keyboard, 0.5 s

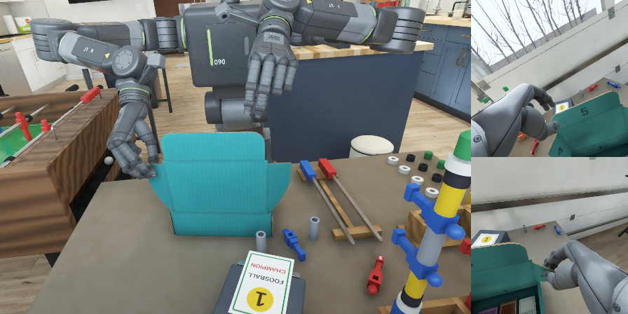R -181 285 478, 45 87 -22, -59 10 -80, 0, tips 15 41 123, 25 53 125, 7 54 125, -10 43 56, -22 41 51. L 22 163 462, -22 92 -32, 0 33 94, 29, tips 15 -25 124, 24 -69 126, 6 -69 125, -10 -40 66, -22 -39 60. Base. Camera 450, -3 48 87, 100 5 0

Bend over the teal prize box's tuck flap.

R> a1 index 0 -2 -1 L> a63 f9 w1 k2 e3 l2
